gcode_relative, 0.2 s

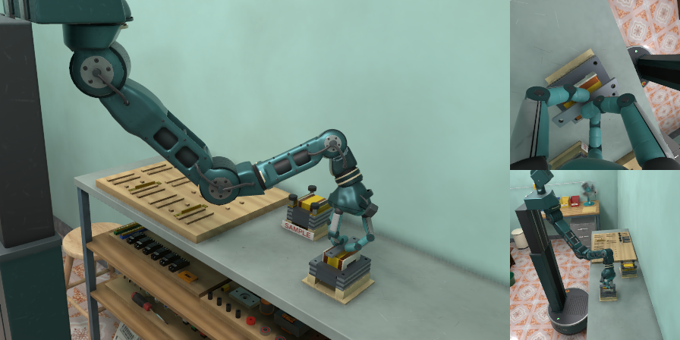R 480 -330 100, -25 -7 -97, -58 81 9, 17, tips 0 -18 138, -11 -6 122, -16 9 137. Base. Camera -315 -943 665, 61 71 -36, 77 -64 5

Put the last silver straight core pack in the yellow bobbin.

G91 G1 X0.1 Y-0.1 Z-6.0 A-0.4 B0.0 C0.0 S1.9
